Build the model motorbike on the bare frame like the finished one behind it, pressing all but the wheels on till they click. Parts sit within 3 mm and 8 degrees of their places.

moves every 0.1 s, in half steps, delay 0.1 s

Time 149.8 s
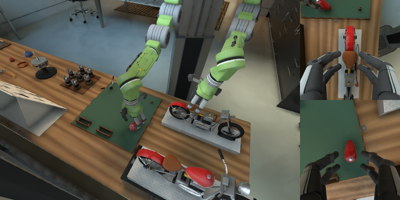C549 R483659356500600500575500434052t518466647i518534646m482534646r482466647e512585427 L553632363478597510543500590039t519527647i518472647m482472647r482528647e604576425

Lt500495500i500505500m500505500r500495500
Lt500495500i500505500m500505500r500495500
Lt500495500i500505500m500505500r500495500
Lt500495500i500505500m500505500r500495500
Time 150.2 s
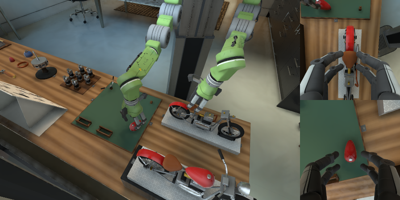C549 R483659356500600500575500434052t518466647i518534646m482534646r482466647e512585427 L553633363478597510543500590027t519521646i518478647m482478646r482522647e604576425

Lt500495500i500505500m500505500r500495500
Lt500495500i500505500m500505500r500495500
Lt500495500i500505500m500505500r500495500
Lt500495500i500505500m500505500r500495500
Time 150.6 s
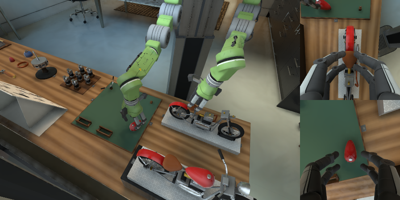C549 R483659356500600500575500434052t518466647i518534646m482534646r482466647e512585427 L553632363478597510543500590015t519515646i518483647m482483647r482516647e604576425

Lt500495500i500505500m500505500r500495500
Lt500495500i500505500m500505500r500495500
Lt500495500i500505500m500505500r500495500
Lt500495500i500505500m500505500r500495500
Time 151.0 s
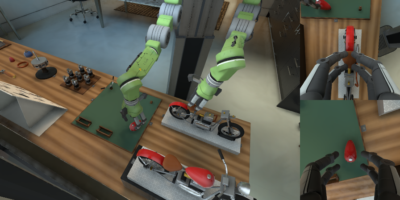C549 R483659356500600500575500434052t518466647i518534646m482534646r482466647e512585427 L553632363478597510543500590003t519508647i518489647m482489647r482511647e604576425

Li500505500m500505500r500495500
L503500503i500505500m500505500r500496500
L501504504t500488494i500517492m500516492r500483492
L501510504t500481490i500527485m500526485r500474485
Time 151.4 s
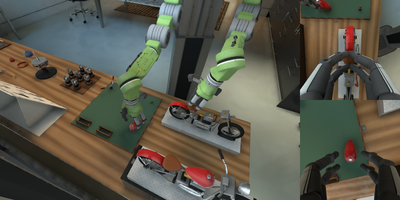C549 R483659356500600500575500434052t518466647i518534646m482534646r482466647e512585427 L553633363478597510543500590000t519506647i518492647m482493647r482507647e604576425

L501512504t500488494i500517491m500516491r500484491
L500518506t500496498i500505497m500504498r500495497
L500522504t500498499i500504498m500503499r500496499
L498528507m500502499r500497499
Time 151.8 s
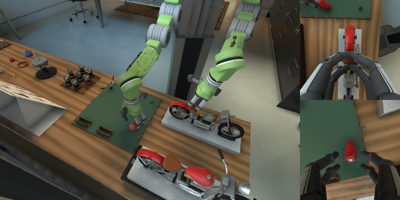C549 R483658357500600500575500434052t518466647i518534646m482534646r482466647e512585427 L553634364478597509543501590000t519504646i518493647m482495645r482506645e603576425

L499532509
L497536510t500497498
L497540510i500505498m500501500r500497500
L498542511
